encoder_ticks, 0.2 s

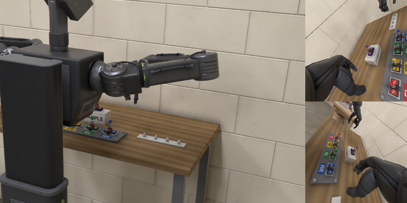R joints 111 62 -115 134 82 -43 18, 405 -122 1038, 0 0 -100, 55 84 1, 44, tips 13 11 104, 20 67 106, 6 67 106, -8 33 55, -18 33 50. L joints 132 82 -135 129 84 -48 13, 431 261 1042, 0 0 -100, -82 58 0, 28, tips 13 -11 104, 13 -68 105, 5 -37 62, -8 -33 55, -18 -33 50. Torso joints 759. Base. Camera -1072 -769 1567, 89 33 -31, 36 -93 5
3312,2754,744,3569,2979,1560,2254,44,13,11,104,20,67,106,6,67,106,-8,33,55,-18,33,50,3552,2980,515,3519,3007,1502,2200,28,13,-11,104,13,-68,105,5,-37,62,-8,-33,55,-18,-33,50,759,0,0,2048

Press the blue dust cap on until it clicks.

3336,2890,738,3559,2994,1503,2224,44,13,11,104,20,67,106,6,67,106,-8,33,56,-18,32,49,3552,2979,515,3519,3006,1502,2201,28,13,-11,104,13,-68,105,5,-37,63,-8,-34,55,-18,-33,49,759,0,0,2048
